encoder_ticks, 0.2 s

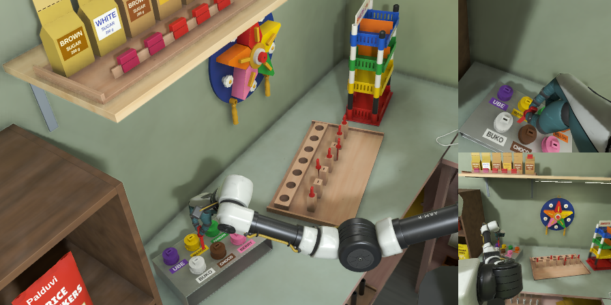R joints 62 -17 51 -27 -74 43, 728 -95 209, 15 14 -98, 87 -49 6, 0, tips 15 38 124, 16 55 125, 6 45 63, -10 43 56, -22 42 51. Torso joints 355. Base. Camera 228 701 1250, 33 -69 -65, -93 -35 -10
2750,1858,2625,1737,1210,2541,0,15,38,124,16,55,125,6,45,63,-10,43,56,-22,42,51,355,0,0,2048

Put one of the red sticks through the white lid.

2789,1839,2509,1697,1266,2623,0,16,50,120,18,45,121,6,45,63,-10,43,56,-21,41,51,355,0,0,2048
